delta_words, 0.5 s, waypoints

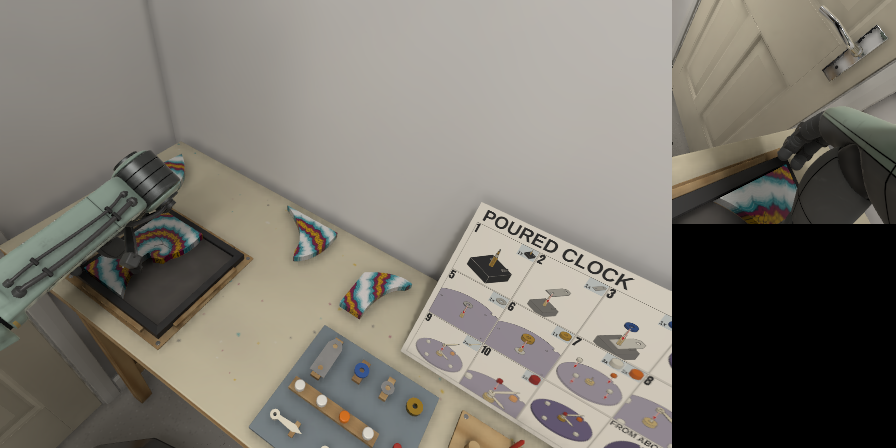R -349 627 442, -2 99 15, -100 -1 -2, 81, tips 19 6 149, 31 106 150, 8 106 150, -13 49 78. Base. Camera 666, 8 73 68, 99 -12 0

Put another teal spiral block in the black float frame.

R up 18 away 5t500500500i500500500m500500500r500499502
